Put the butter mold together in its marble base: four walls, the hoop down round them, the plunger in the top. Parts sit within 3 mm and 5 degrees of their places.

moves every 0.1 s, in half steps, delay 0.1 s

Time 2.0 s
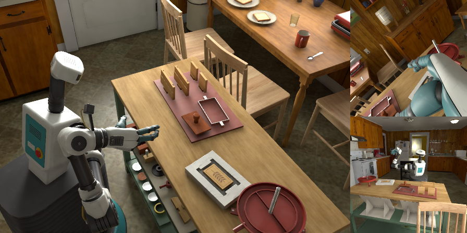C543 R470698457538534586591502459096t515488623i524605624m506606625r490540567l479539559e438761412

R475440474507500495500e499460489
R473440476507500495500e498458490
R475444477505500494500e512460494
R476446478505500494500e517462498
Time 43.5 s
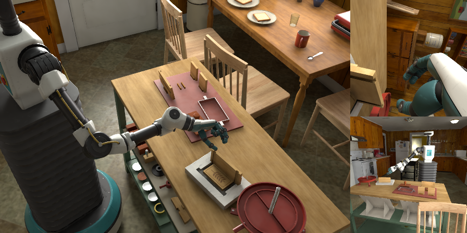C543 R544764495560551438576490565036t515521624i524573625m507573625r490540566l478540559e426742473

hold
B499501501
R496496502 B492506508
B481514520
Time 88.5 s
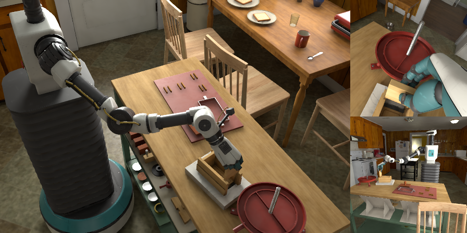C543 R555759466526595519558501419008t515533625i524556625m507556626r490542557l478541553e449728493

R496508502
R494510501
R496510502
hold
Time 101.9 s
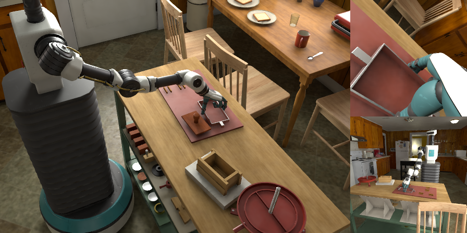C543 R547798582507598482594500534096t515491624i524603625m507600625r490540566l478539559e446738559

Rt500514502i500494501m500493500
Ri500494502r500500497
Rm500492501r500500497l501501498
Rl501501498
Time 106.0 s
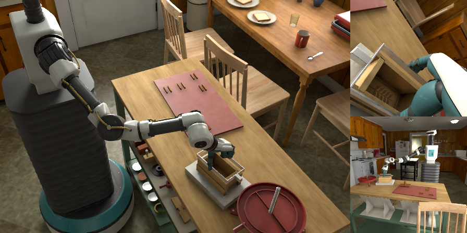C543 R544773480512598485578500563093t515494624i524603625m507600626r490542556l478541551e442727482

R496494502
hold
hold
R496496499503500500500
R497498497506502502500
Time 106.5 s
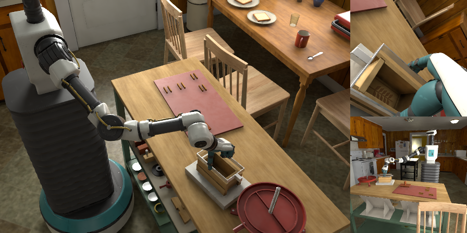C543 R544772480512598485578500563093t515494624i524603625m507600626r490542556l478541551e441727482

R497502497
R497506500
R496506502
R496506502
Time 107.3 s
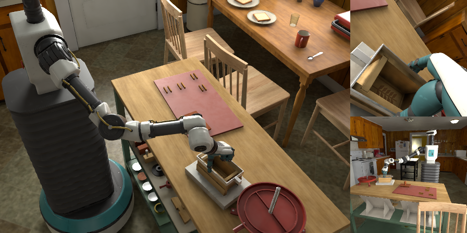C543 R544776479511599487578499562093t515494624i524603625m507600626r490542556l478541551e442728484

hold
hold
R496504502
R496514502
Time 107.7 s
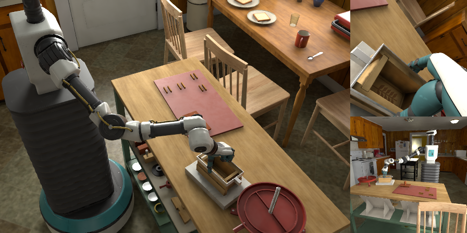C543 R544777479511599487578499562093t515494624i524603625m507600626r490542556l478541551e443728484

R496522502i499494502r500501500l500501500
R497520503
R496518502
R496514502
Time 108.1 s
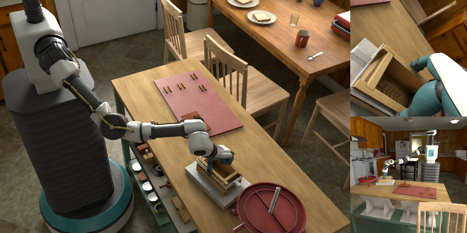C543 R544782479511599488578499562093t515494624i524602625m507600626r490543556l478542551e443729486

hold
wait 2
Rt500506501i500496501m500497500
Rt500499500i500499500m500499500
Rt500498500i500502499m500502500
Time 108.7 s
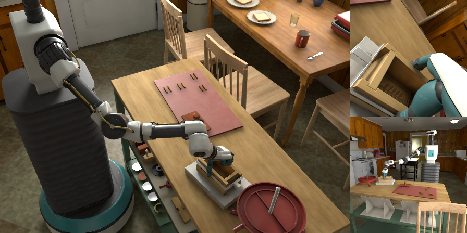C543 R544783479511599487578499562093t515493624i523603625m507600626r490543556l478542551e444730487

Rt500497499m500504500
Rt500497499m500504500
R496492502m500503500
R496476502t500499500
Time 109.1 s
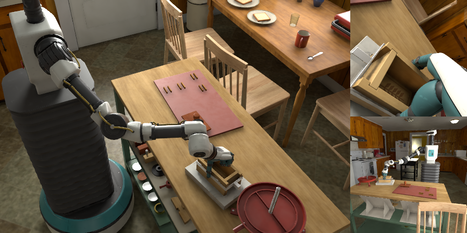C543 R544784479511599487578499562096t514490623i523605624m507604626r490543556l478542551e443730487

R496458502
R496444502t501499500r500499502l500499502
R497440500i500501500m500501500r500497503l501498503
R497456500r500498506l501498505
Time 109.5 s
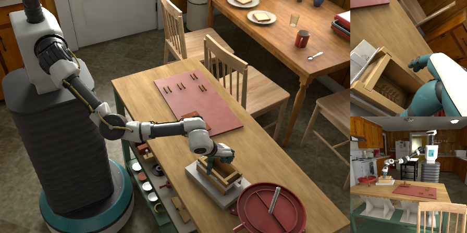C543 R544778479511599487578499562096t514488623i523605624m507605626r490542557l478541552e442728484

Rr500499504l500500504
Rr500500503l500500502
Rr500500502l500500502
Rr500500502
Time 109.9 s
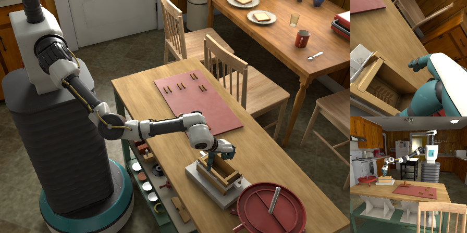C543 R544773479511599487578499562096t515487623i524606624m507606626r490540563l478540557e442727483

R495488509498498499500t500512501i500488501m499488499r500500503l501499503
R491472521497496497500
R485464544495494496500t500514501i500488500m500489500
R478472572491492495500i500489500m500487501
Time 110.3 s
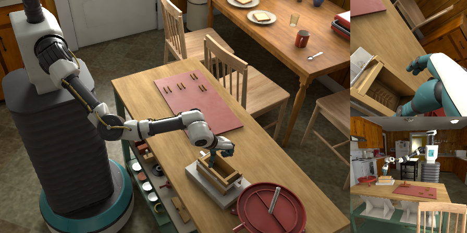C543 R543770482512598486577499564083t515497624i523594625m506595625r490540566l479539560e441727482

R473486597488488493500i500495500m500490500
R472500608488486490500i500495500m500495500
R471506613489486488500t500502498i500497500m500498500
R469510611489486488500t500498500i500498500m500498500
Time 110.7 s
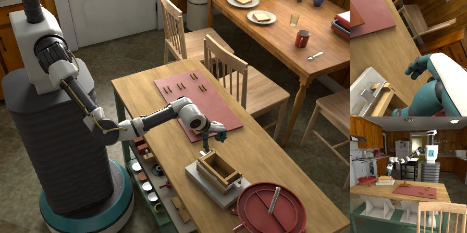C543 R539768501519596480572500570066t515504625i523586625m506585625r490540566l479539560e436732481

R469512611487486487500t500504500i500496500m500496499r500500499l500501499
R469514611487488487500t500501500i501500500m500499500r500501500l500501500
R469514611489488486500t500506500i500498500m500499500r500500499l500500499
R469512611489486486500t500503500i500501500m500502501r500500501l500499500
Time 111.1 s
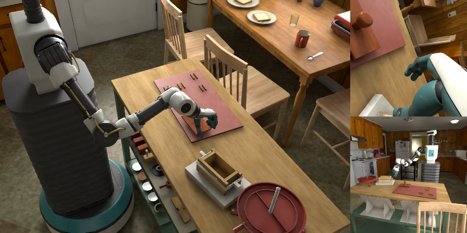C543 R533771523530592474565500576061t515507625i524583626m506582625r490540566l479540559e432746492

R469512611489486486500i500499500m500499500
R469512611490486487500i500501500m500501500l500500501
R471514605492488488500
R473514597492488488500
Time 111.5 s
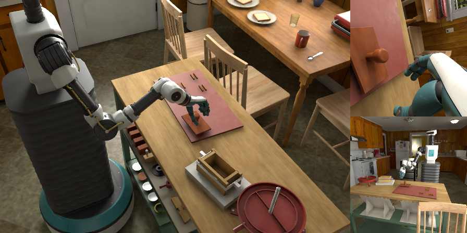C543 R528774545541586471558500582058t515509625i524583626m506583625r490540566l478539560e426758514

R477518579493490489500
R483520556495492491500
R489518532
hold
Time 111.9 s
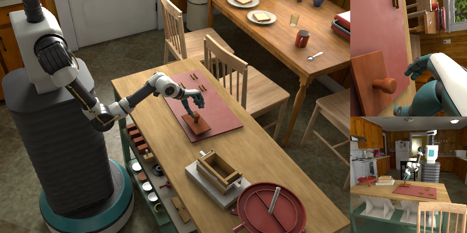C543 R524778559549582470552500585059t515509625i524583625m506583625r490540566l478539560e419763531

hold
R497498500
hold
hold
hold
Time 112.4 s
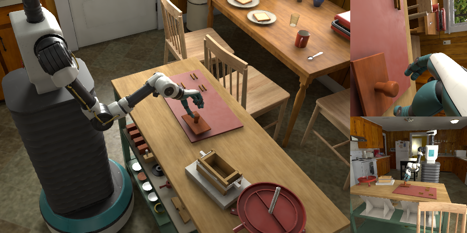C543 R524779560549582470552500585059t515509625i524583625m506583625r490540566l478539560e418764533

hold
hold
R500496500
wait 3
R497514500t500504500i500495500m500495500
R497532500
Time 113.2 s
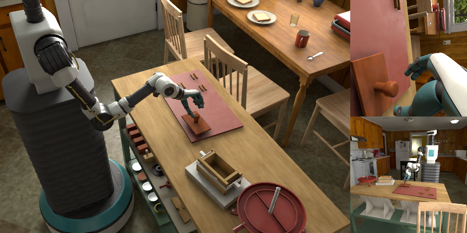C543 R524779560549582470552500585059t515509625i524583625m506583625r490540566l478539560e418764533

R497544500t500504500i500495500m500495500
R499542502t500504500i500495500m500495500
R497538503t500504500i500495500m500495500
R497530503t499504500i500495500m500495500
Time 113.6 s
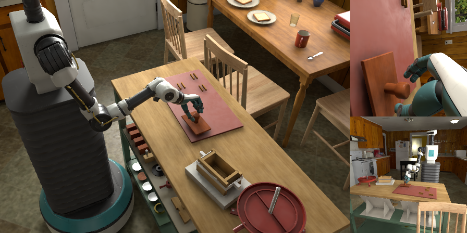C543 R524787560549582470552500585048t516514625i524577626m506577625r490540566l478539560e416765533

R497514500t499504500i500495500m500495500
R497504500t500505500i500495500m500495500
Rt500505500i500494500m500495500
Rt500505500i500494500m500495500
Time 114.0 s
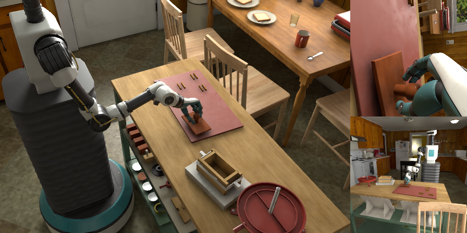C543 R524791560549582470552500585036t515519625i524570626m506570625r490540566l478539560e415765533

Rt500506500i500494500m500495500
Rt500506500i500494500m500495500
Rt500506500i500494500m500495500
Rt500506500i500494500m500495500
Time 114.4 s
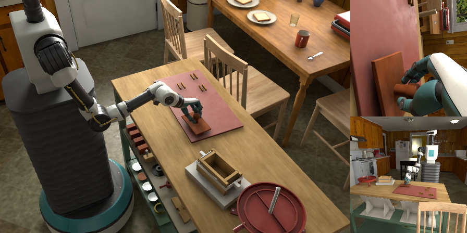C543 R524791560549582470552500585022t515526625i524563626m506564625r490540566l478539560e415765533

Rt500502499i500498499m500499499
Rt500508497i499496498m500497498r500500499l501500499
Rt501513496i499494498m500495497r500500497l501500497
Rt501516496i499493498m500494498
Rt501514496m500494497r500500497l501500497
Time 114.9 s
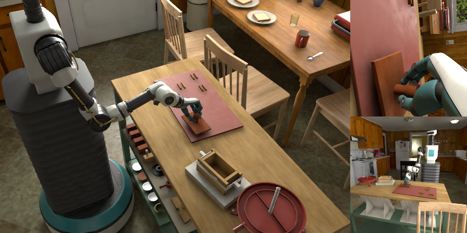C543 R524791560549582470552500585017t515529624i524560625m506562625r490540565l479539559e415765533

Rt501514496i498492497m500493497r500500497l501500497
Rr500500497
Rr500500497l500500498
Rr500500497l500500498
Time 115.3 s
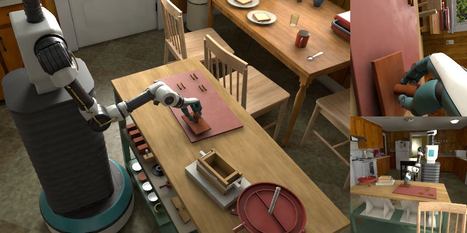C543 R524791560549582470552500585016t515529624i524560625m507561625r490540561l479539555e415765533

R497484500
R498464499m499494498r500501498l500501498
R503444484
R507434459500498500500
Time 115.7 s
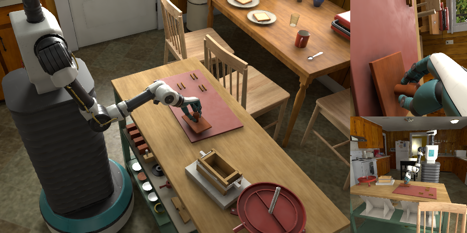C543 R524789560549582470552500585016t515530624i523560625m507561625r490540558l479539553e416765532

R513432433498496499500r499501499l500501499
R517434416498494499500
R520442408497494500500
R521446404497494500500t502514496r500501499l500501500
